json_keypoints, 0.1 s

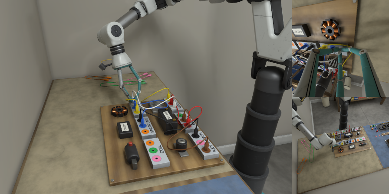R 381 -373 40, -11 34 -94, -78 -61 -13, 6, tips 0 -9 199, 6 5 198, -11 5 199. Base. Camera 785 384 474, -48 -76 -44, -85 53 0
{"arm": {"points": [394.1, -413.3, 152.3, 391.4, -365.1, 41.7, 371.3, -380.9, 38.3], "thumb": [0.0, -8.7, 198.7], "index": [5.8, 4.8, 198.0], "middle": [-10.5, 5.1, 198.8]}, "base": [0.0, 0.0, 0.000]}

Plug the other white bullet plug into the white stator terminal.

{"arm": {"points": [392.8, -412.6, 143.1, 394.0, -361.1, 33.1, 365.1, -383.8, 28.4], "thumb": [0.0, 10.3, 191.8], "index": [-16.1, -9.2, 186.8], "middle": [14.0, -8.1, 187.9]}}
